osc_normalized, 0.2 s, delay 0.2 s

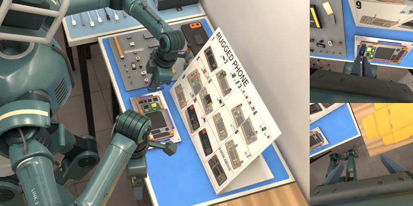R 300 -328 253, 0 0 -100, 0 -100 0, 110. L 409 82 85, -26 -1 -97, 4 -100 0, 7. Base. Camera 233 -949 1360, 11 60 -79, 99 -14 2

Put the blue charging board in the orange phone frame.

[0.000, 0.000, 0.000, 0.000, 0.000, 0.000, -1.00, -0.001, -0.304, -0.012, -0.011, 0.000, 0.059, 0.91, 0.000, 0.000, 0.000]
